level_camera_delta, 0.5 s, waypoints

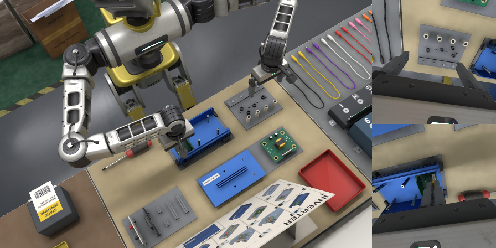R -99 1082 474, 0 100 0, -85 0 -53, 4. L 211 1035 678, 0 100 0, -87 0 -49, 110. Base. Camera 1155, -6 89 46, 100 7 0

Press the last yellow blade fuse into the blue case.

R500505501500501500496 L500500500 B500500500
